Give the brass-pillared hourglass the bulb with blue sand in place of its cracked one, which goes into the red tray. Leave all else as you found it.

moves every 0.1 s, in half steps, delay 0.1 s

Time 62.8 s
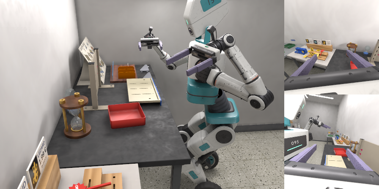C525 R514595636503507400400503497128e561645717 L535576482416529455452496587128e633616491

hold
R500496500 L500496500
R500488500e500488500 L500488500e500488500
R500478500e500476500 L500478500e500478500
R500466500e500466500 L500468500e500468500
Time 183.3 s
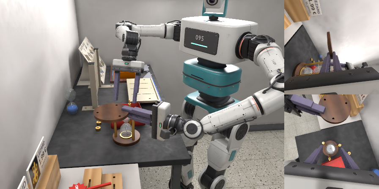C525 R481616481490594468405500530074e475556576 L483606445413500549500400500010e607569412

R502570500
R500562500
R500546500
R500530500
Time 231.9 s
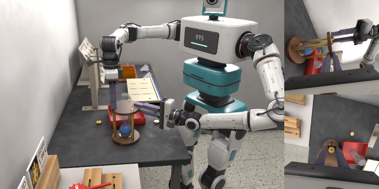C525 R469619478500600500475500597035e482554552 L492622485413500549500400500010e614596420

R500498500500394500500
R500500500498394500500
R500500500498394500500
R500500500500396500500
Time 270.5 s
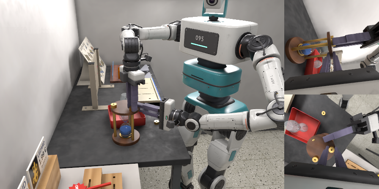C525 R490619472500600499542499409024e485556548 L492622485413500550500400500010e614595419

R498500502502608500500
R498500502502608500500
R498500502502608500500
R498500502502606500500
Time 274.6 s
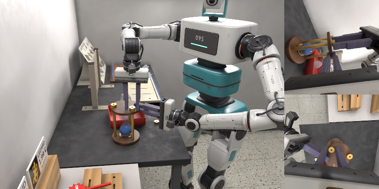C525 R489619472499600500400499500034e486554547 L492622485413500550500400500010e614596420

R500502500502398500500
R500500500502398500500
R500500500500398500500
R500500500500402500500
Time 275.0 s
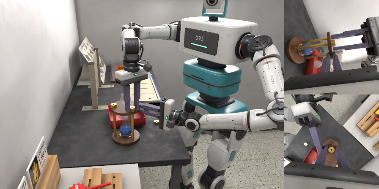C525 R489619472499600500429500430034e486554547 L492622485413500550500400500010e614596420

R500500500500416500500
R500500500500434500500
R500500500500464500500
R500500500502488500500
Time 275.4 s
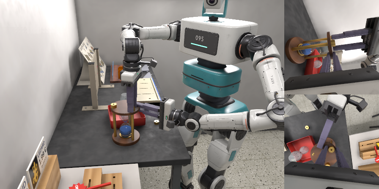C525 R489619472499600500478500402034e485555547 L492622485413500550500400500010e614596420

hold
R500498500500500500466
hold
hold
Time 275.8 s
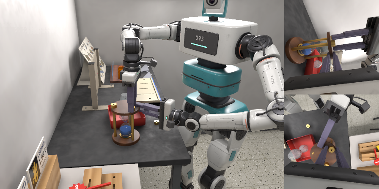C525 R489619472499600500480500402034e486555547 L492622485413500550500400500010e614596420

hold
hold
hold
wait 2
R500500498500544500500
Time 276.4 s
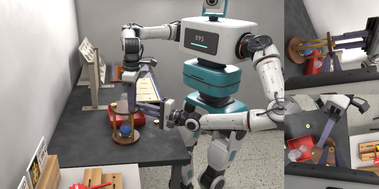C525 R489619472499600500480500402024e486554547 L492622485413500550500400500010e614596420

R500500498498586500500
R500500498498602500500
R500500498498598500500
R500500500500488500500
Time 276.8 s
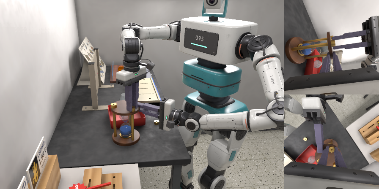C525 R490619472499600501429500429023e486554547 L492622485414500550500400500010e614595419

R500500500500446500500
hold
hold
hold
R500500500500512500500
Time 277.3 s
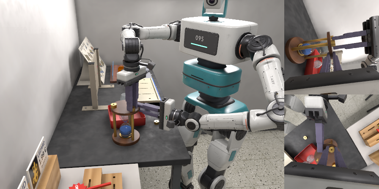C525 R490619472499600500440500420023e486554547 L492622485413500550500400500010e614596420

R500500500500524500500
R500500500500524500500
R500500500500518500500
R500500500500512500500
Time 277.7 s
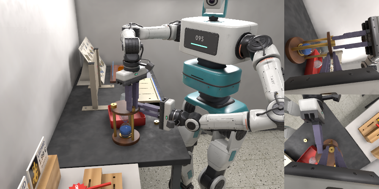C525 R490619472499600501431500428023e486554547 L492622485413500550500400500010e614596420

hold
hold
R500500500500546500500
R500500500500594500500
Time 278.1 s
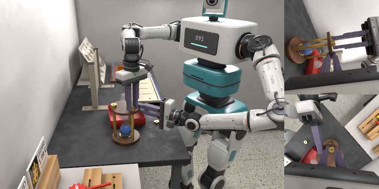C525 R490619472499600501427500431023e486554547 L492622485413500550500400500010e614596420

R500500500500610500500
R500500500498610502500
R500500500498612502500
R498500500500608502500
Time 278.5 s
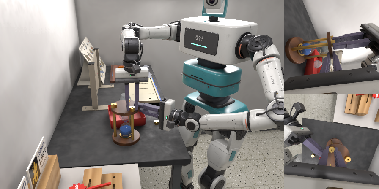C525 R490619472500600501400500499023e486554547 L492622485413500550501400500010e614595419

R500500500500466500500 L500500500500500502500
hold
hold
hold
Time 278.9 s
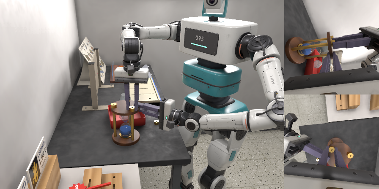C525 R490619472500600501400500509023e486554547 L492622485413500550501400500010e614596420

hold
R500500500500510500500
R500500500500522500500
R500500500500526500500
